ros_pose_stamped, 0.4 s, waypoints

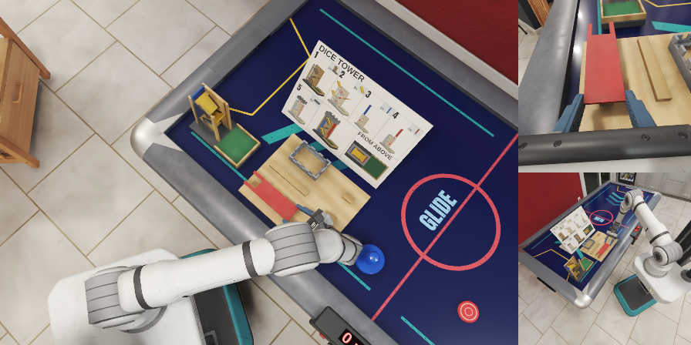R 173 -477 813, 71 40 -58, 49 -87 0, 55. Base. Camera -57 -289 2103, 29 -10 -95, -31 -95 0
pose: {position: {x: 0.1730, y: -0.4766, z: 0.8132}, orientation: {x: -0.858, y: -0.227, z: -0.445, w: 0.118}}
gripper: {position: 0.0547}
base: {forward: 0.0000, left: 0.0000, turn_left: 0.000}

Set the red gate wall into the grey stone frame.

pose: {position: {x: 0.2494, y: -0.4480, z: 0.9452}, orientation: {x: -0.919, y: -0.244, z: -0.298, w: 0.080}}
gripper: {position: 0.0437}
